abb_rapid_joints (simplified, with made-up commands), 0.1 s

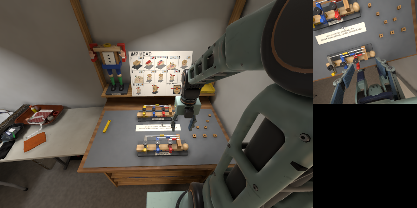R joints 9 3 9 130 -1 48 1, 361 -4 1089, 0 -1 -100, 0 -100 1, 73. Torso joints 446. Base. Camera 2 133 1587, 73 -2 -68, -2 -100 0
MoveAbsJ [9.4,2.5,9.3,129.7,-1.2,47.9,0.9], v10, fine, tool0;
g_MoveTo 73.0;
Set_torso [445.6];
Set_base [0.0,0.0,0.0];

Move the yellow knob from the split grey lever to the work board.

MoveAbsJ [5.0,2.8,12.8,132.7,-0.8,44.6,8.1], v300, fine, tool0;
g_MoveTo 33.1;
